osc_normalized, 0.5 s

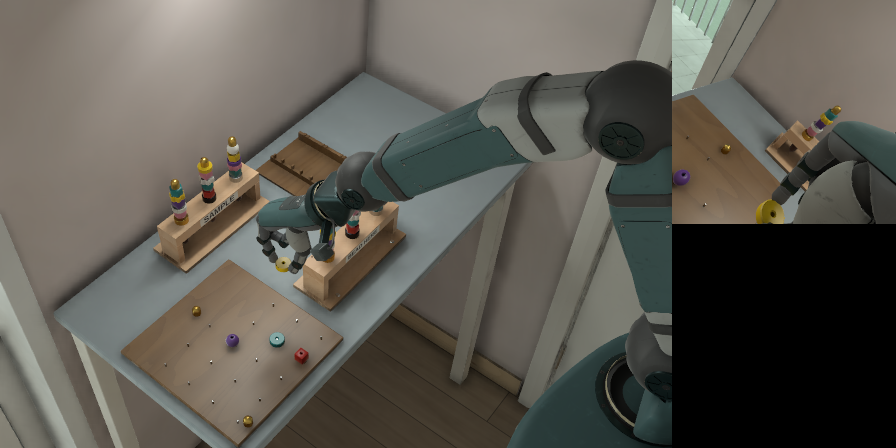R 549 219 146, 0 6 -100, 95 31 2, 11, tips 15 27 124, 15 63 126, 7 43 73. Base. Camera -91 673 1090, 51 -44 -74, -64 -76 2

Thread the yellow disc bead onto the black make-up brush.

[0.086, -0.609, 0.282, -0.002, -0.006, -0.294, 0.83, 0.000, 0.000, 0.000, 0.000, 0.000, 0.000, 0.000, 0.000, 0.000, 0.000, 0.000, 0.000]
